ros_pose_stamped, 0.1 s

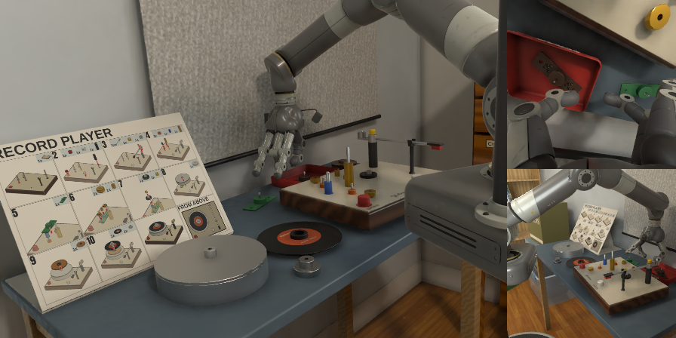R 729 138 65, -3 3 -100, -65 75 4, 38, tips 0 -32 158, 30 121 161, 0 29 160, -30 125 157. Base. Camera -485 604 390, 93 -28 -24, -31 -95 -9
pose: {position: {x: 0.7285, y: 0.1376, z: 0.0653}, orientation: {x: 0.350, y: -0.937, z: -0.018, w: 0.009}}
gripper: {position: 0.0381}
thumb: {thumb_x: 0.0000, thumb_y: -0.0319, thumb_z: 0.1578}
index: {index_x: 0.0303, index_y: 0.1205, index_z: 0.1607}
middle: {middle_x: 0.0000, middle_y: 0.0295, middle_z: 0.1602}
ring: {ring_x: -0.0303, ring_y: 0.1249, ring_z: 0.1569}
base: {forward: 0.0000, left: 0.0000, turn_left: 0.000}

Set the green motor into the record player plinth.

pose: {position: {x: 0.7064, y: 0.1714, z: 0.0610}, orientation: {x: 0.421, y: -0.907, z: -0.019, w: 0.011}}
gripper: {position: 0.0386}
thumb: {thumb_x: 0.0000, thumb_y: -0.0322, thumb_z: 0.1579}
index: {index_x: 0.0303, index_y: 0.1244, index_z: 0.1568}
middle: {middle_x: 0.0000, middle_y: 0.0299, middle_z: 0.1601}
ring: {ring_x: -0.0303, ring_y: 0.1248, ring_z: 0.1570}
base: {forward: 0.0002, left: 0.0000, turn_left: 0.000}
